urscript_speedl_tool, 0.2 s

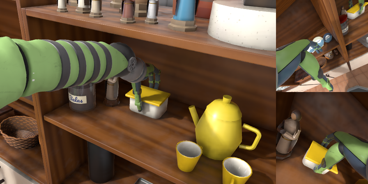R 46 357 660, 20 94 27, 45 -34 83, 80, tips 16 -2 147, 23 92 143, 6 94 143. L -439 286 588, 0 100 0, -52 0 -86, 118, tips 15 27 141, 23 -110 144, 6 -110 144. Camera 408, 3 46 89, 100 -6 0

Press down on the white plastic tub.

speedl(in_tool([-0.002, 0.005, -0.012, 0.00, 0.00, 0.00]), a=5) # right
rq_move(100) # right
set_thumb([-0.001, -0.007, -0.002]) # right
set_index([0.000, 0.000, 0.000]) # right
set_middle([0.005, -0.007, -0.001]) # right
speedl(in_tool([0.000, 0.000, 0.000, 0.00, 0.00, 0.00]), a=5) # left
rq_move(0) # left
set_thumb([0.000, 0.000, 0.000]) # left
set_index([0.000, 0.000, 0.000]) # left
set_middle([0.000, 0.000, 0.000]) # left
